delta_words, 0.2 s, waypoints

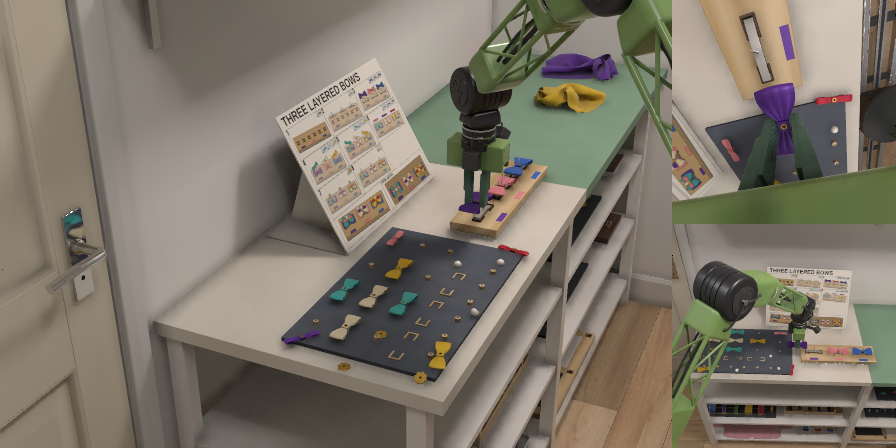R 247 829 1708, 0 100 0, 88 0 -47, 18. Base. Camera 910, -1 45 89, 100 3 0

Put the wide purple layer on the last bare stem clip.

R right 25 up 7 away 37 tipaway 0 close 18 B500500500
